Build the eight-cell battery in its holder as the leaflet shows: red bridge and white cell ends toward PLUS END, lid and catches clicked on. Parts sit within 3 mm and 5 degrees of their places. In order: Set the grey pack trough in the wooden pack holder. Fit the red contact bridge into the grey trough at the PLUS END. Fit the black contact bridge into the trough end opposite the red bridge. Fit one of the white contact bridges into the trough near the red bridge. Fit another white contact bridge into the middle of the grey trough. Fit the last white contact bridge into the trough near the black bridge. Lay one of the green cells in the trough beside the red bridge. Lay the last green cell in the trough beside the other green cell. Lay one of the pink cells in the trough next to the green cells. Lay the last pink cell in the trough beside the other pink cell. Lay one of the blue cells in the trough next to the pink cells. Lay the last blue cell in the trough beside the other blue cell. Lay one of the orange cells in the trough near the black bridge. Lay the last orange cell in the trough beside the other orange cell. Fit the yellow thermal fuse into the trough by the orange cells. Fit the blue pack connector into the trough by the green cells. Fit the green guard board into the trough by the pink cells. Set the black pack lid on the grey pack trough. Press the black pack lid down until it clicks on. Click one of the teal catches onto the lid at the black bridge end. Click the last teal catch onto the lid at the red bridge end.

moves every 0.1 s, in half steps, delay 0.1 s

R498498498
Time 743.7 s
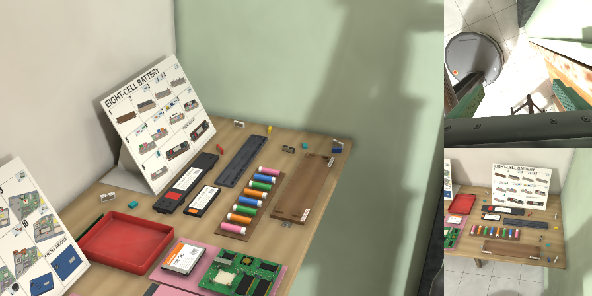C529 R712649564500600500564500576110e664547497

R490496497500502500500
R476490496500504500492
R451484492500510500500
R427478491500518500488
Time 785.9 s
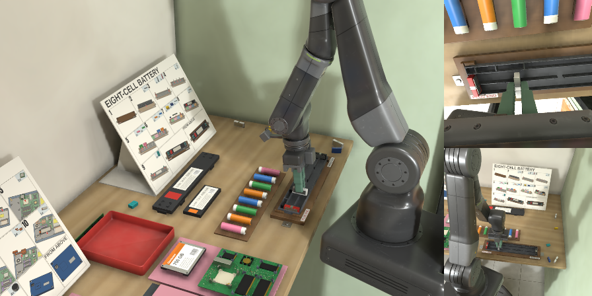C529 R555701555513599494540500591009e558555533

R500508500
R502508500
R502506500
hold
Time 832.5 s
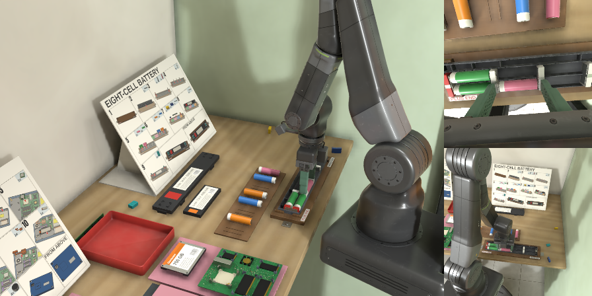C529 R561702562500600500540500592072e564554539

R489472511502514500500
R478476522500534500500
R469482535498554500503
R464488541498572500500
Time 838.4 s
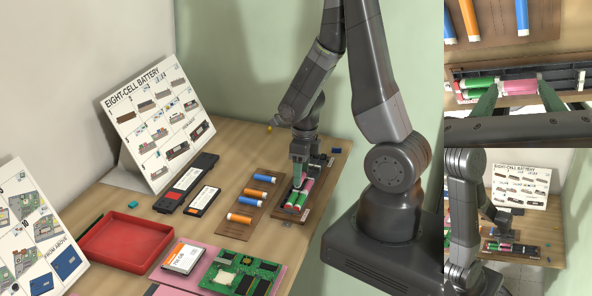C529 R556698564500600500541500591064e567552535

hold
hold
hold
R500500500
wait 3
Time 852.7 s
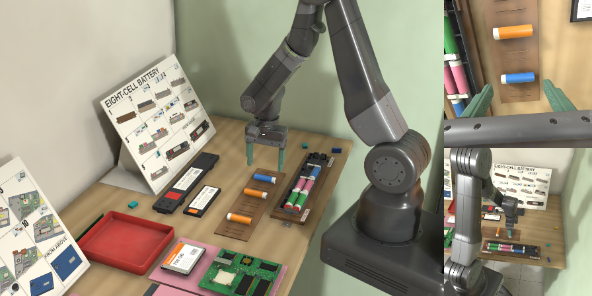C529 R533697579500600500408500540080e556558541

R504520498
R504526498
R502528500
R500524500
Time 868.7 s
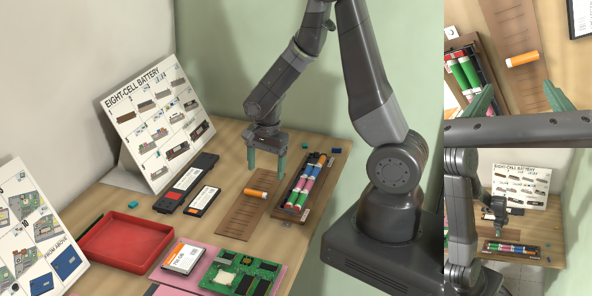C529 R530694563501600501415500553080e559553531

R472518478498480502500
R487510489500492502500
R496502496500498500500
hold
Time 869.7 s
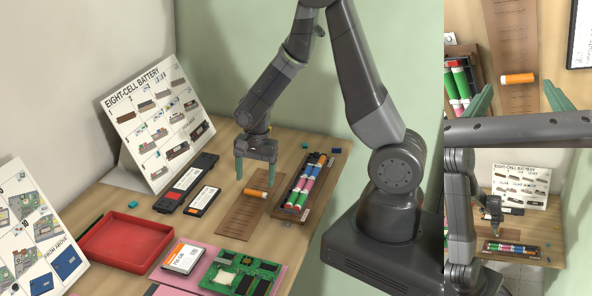C529 R524697559500600500408500540080e553556529

hold
hold
R502508498
R502520498500498502500
R502528500
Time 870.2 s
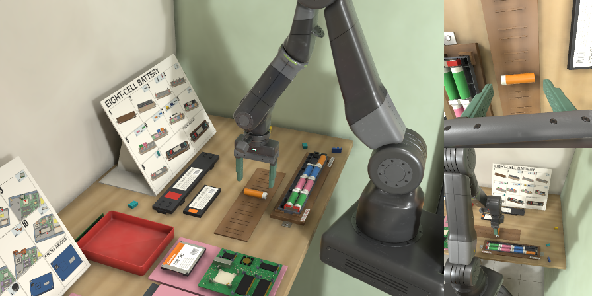C529 R525699559500600500408500540080e552556530

R502528500500500500500
R502522500
R502516500
R502508500
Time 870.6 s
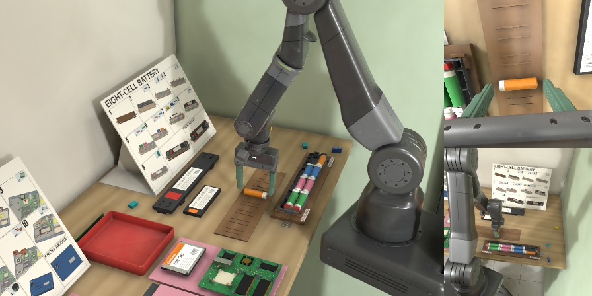C529 R525704560500600500408500539080e547560532

hold
hold
R502498500500500500475
hold
R500500500
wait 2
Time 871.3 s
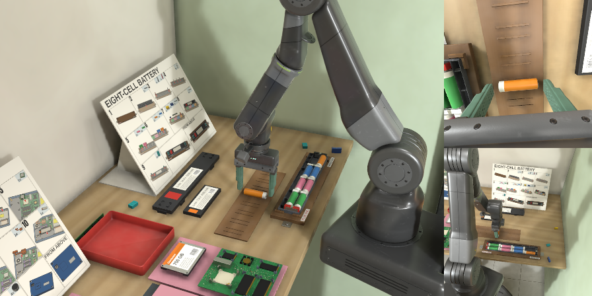C529 R525705560500600500408500539080e546561533

hold
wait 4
R502484498
R504470500
R515462509500504500500
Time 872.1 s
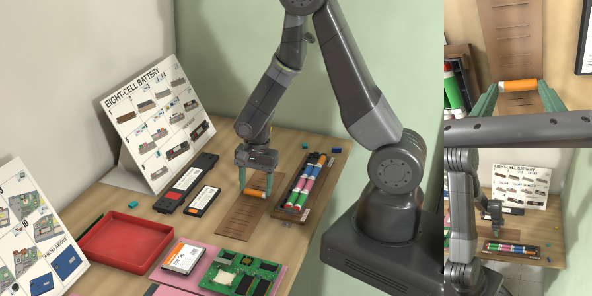C529 R524704560500600500408500539064e547560532

R526458520500512500500
R543464536500532500500
R559474549500550500500
R567482554500562500500
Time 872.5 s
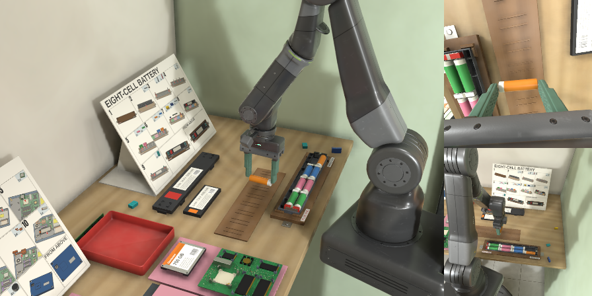C529 R530696564500600500414500551064e557555532

R567486556500568500500
R567490554500570498500
R565494554502570498500
R565498554502572498500
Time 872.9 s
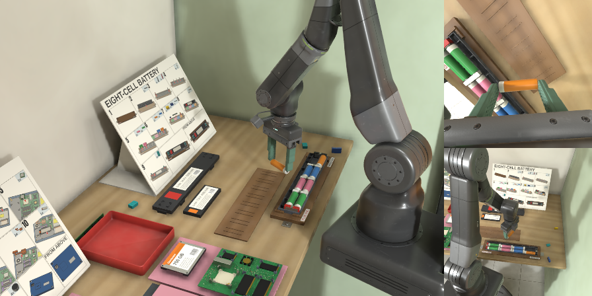C529 R545693576499600499449500586064e566553538

R565500554500572498500
R565504556500570500500
R567506556502568500500
R563510551502560498500
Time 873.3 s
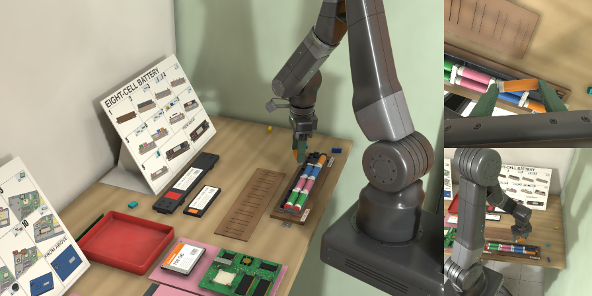C529 R559693589499600499501501600064e572553546

R554514543500550498500
R537518531500532498500
R520520516500514500500
R509512505502506500500
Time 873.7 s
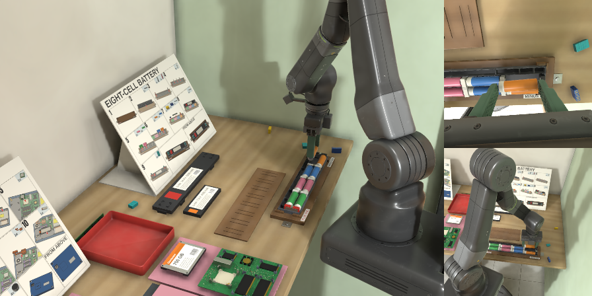C529 R571696599500600499538501593064e576556554

hold
R500498498
R500500498
hold
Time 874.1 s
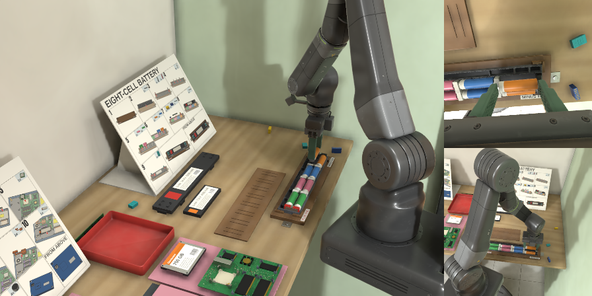C529 R572698599500600500540500591064e576557556

R500502498
R500506498
R500510498
R500510498
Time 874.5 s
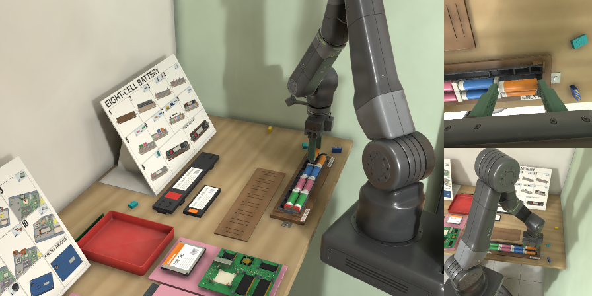C529 R571699599500600500540500591064e575558557

R500508498
R500508498
R500508498
R500508500
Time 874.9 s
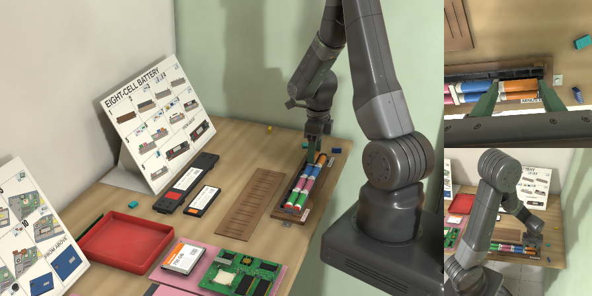C529 R571701599500600500540500591064e574559559

hold
R500500498
hold
hold
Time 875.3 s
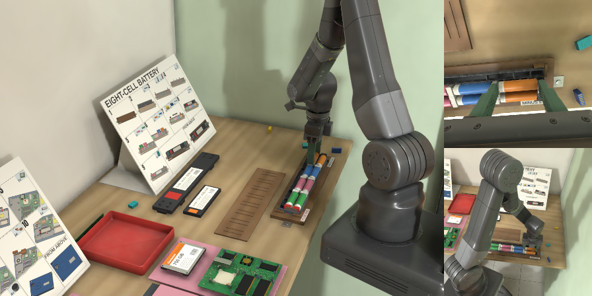C529 R571702600500600500540500591064e574560560

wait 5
R500500498500500500514
R500500498500500500508
R500498498
hold
hold
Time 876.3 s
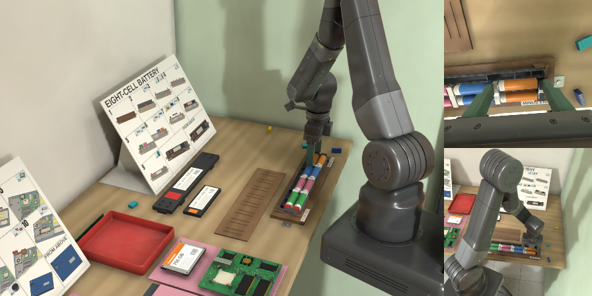C529 R571702599500600500540500591075e573560560

hold
R498492500
R497478506
R488470523500508500500
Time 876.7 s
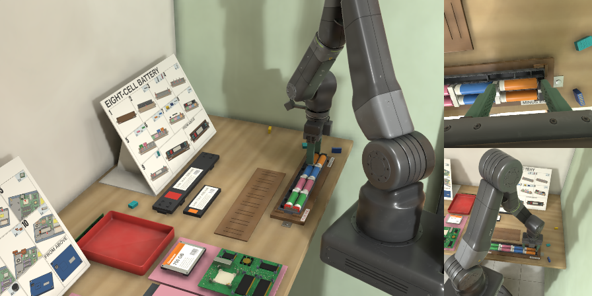C529 R571701600500600500540500591072e574559560

R476472548500526502503
R466478569502542504485
R461484582502554504500
R460488586505560506473
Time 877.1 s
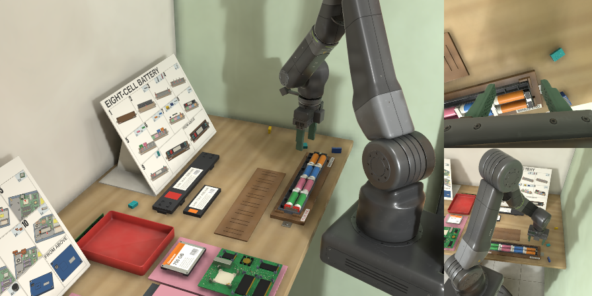C529 R565695612498600501561500579073e574559560

R460494586507564505500
R461496582506566503480
R459498582506566503500
R461500584506566503493
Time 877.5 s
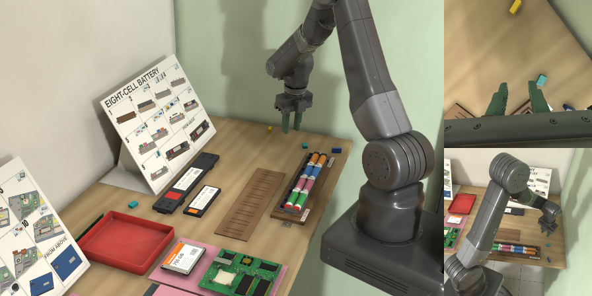C529 R556694631497600506591500541033e570565567

R461502584508564501500
R463504580508560499500
R465508575506554499500
R471514561506540501500
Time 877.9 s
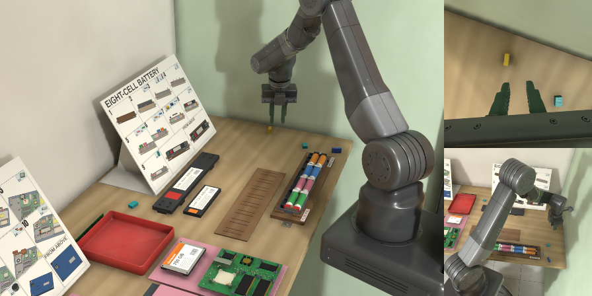C529 R547695650501599511600500494025e565574576

R481516540504524502500
R492512519502512500500
R497504506
hold
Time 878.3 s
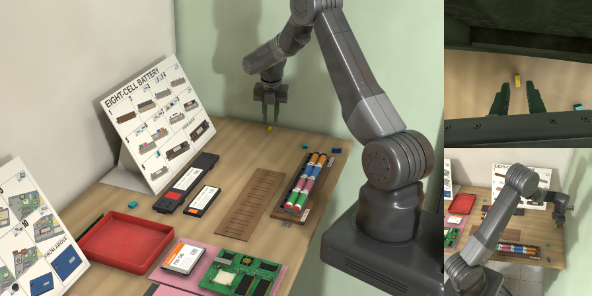C529 R544699658503599513597500477025e561581582

hold
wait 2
R502508496
R501520494
R500526496502502500500
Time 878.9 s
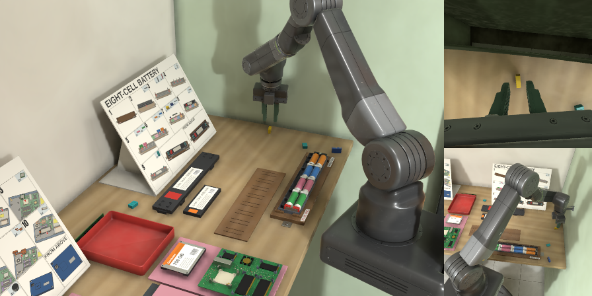C529 R544699658503599513597500477025e561582582

R500526498
R500522498
R500516498
R500508498
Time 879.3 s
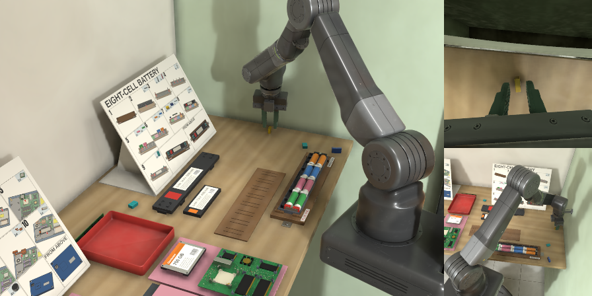C529 R544705658503599514597500477025e559585584

hold
hold
R500496498500500500475
hold
R500498498
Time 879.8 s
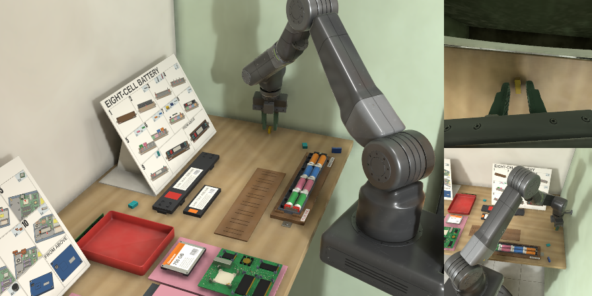C529 R544707658503599514597500477025e559585584

hold
hold
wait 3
R502486496
R502472496
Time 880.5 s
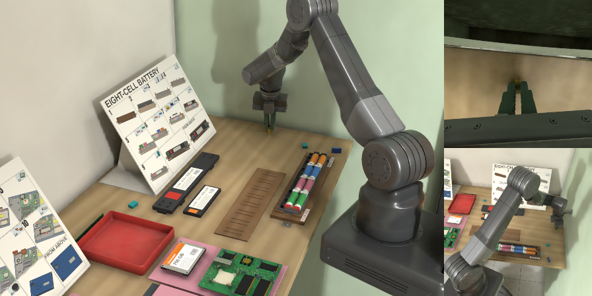C529 R544706658503599514597500477008e559585584

R502460496
R505458490
R515460465500502500500
R527466437500504500500
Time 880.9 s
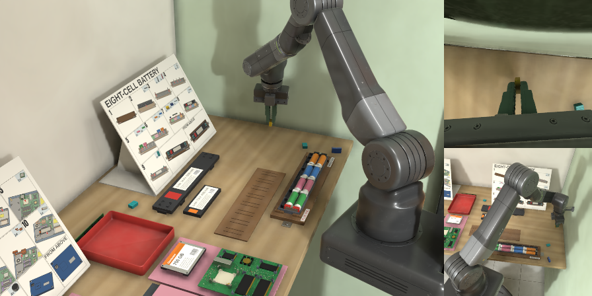C529 R545698656503599514597500476008e561581581

R538472414500506500500
R545482400500510500500
R549488393498512500500
R549494393498512500500
